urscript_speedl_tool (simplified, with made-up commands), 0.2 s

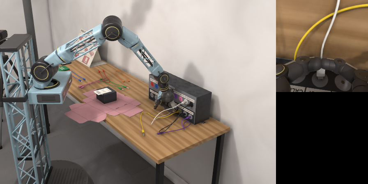R 219 1078 2012, 25 96 9, -63 8 77, 0, tips 0 -11 159, 30 119 162, 0 6 160, -30 116 164. Base. Camera 1112, 0 42 91, 100 0 0

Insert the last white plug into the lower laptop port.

speedl(in_tool([-0.009, 0.001, 0.004, 0.00, 0.00, 0.00]), a=5)
rq_move(255)
set_thumb([0.000, -0.003, 0.001])
set_index([0.000, -0.023, 0.018])
set_middle([0.000, 0.003, 0.000])
set_ring([0.000, -0.030, 0.025])
set_base([0.000, 0.000, 0.00])
